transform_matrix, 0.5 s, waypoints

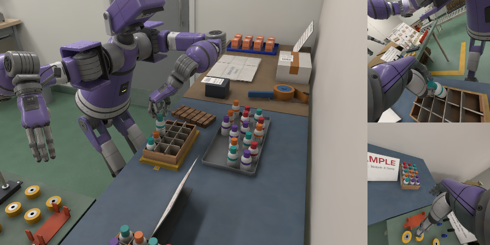R 330 -540 274, 0 0 -100, 86 -50 0, 96, tips 15 -12 123, 21 106 124, 4 106 125, -13 107 122. L 341 -93 151, -2 -2 -100, 57 82 -2, 17, tips 15 -30 124, 24 -62 125, 6 -61 125, -10 -44 56. Base. Camera 1018 -839 741, -51 68 -53, 81 59 -2
right matrix: 0.502 0.865 0.000 0.330 0.865 -0.502 -0.005 -0.540 -0.004 0.002 -1.000 0.274; gripper: 0.096; thumb: 0.015 -0.012 0.123; index: 0.021 0.106 0.124; middle: 0.004 0.106 0.125; ring: -0.013 0.107 0.122
left matrix: -0.822 0.569 -0.017 0.341 0.569 0.822 -0.017 -0.093 0.005 -0.024 -1.000 0.151; gripper: 0.017; thumb: 0.015 -0.030 0.124; index: 0.024 -0.062 0.125; middle: 0.006 -0.061 0.125; ring: -0.010 -0.044 0.056
base: 0.000 0.000 0.000

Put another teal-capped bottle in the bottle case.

left matrix: -0.822 0.569 -0.018 0.341 0.569 0.822 -0.017 -0.093 0.005 -0.024 -1.000 0.104; gripper: 0.001; thumb: 0.016 -0.040 0.122; index: 0.022 -0.056 0.123; middle: 0.006 -0.057 0.124
